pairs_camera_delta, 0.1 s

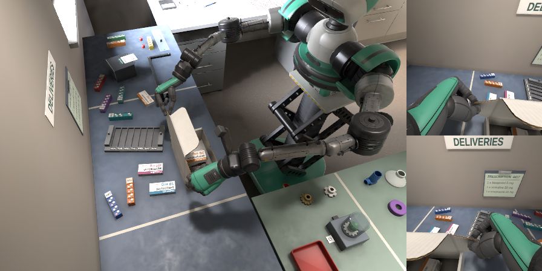R -141 -88 1035, 3 96 27, -100 5 -4, 0, tips 15 37 124, 17 50 125, 6 43 70, -10 40 62, -21 39 56. L -40 130 864, -40 15 90, 75 -52 42, 0, tips 14 -38 125, 17 -51 125, 6 -43 70, -10 -40 62, -21 -39 56. Base. Camera 922, 1 -63 -78

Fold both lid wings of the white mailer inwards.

R: position x=+6 y=-1 z=+1 rotation rx=-0.5 ry=+5.0 rz=+6.2 thumb thumb_x=+1 thumb_y=+9 thumb_z=-3 index index_x=+1 index_y=-9 index_z=-3 middle middle_x=+0 middle_y=+0 middle_z=-3 ring ring_x=+0 ring_y=+0 ring_z=-1 little little_x=+0 little_y=+1 little_z=-1 | L: position x=+7 y=-4 z=+3 rotation rx=+0.6 ry=-6.4 rz=-6.4 thumb thumb_x=+1 thumb_y=-11 thumb_z=-4 index index_x=+1 index_y=+4 index_z=-3 middle middle_x=+0 middle_y=+0 middle_z=-3 ring ring_x=+0 ring_y=+0 ring_z=-3 little little_x=+0 little_y=+0 little_z=-2 | base forward=+0 left=+0 turn_left=+0.0
